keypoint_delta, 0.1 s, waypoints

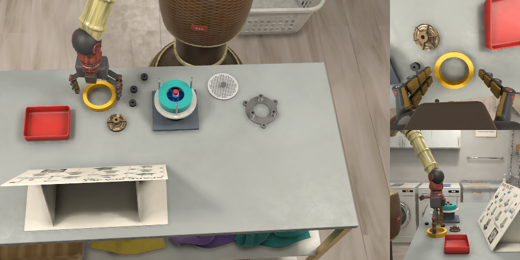R -242 1487 891, 0 100 0, -100 0 5, 121. Base. Camera 1522, 5 89 46, 100 -5 0

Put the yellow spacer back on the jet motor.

R502500499499500500500499503 B500499500
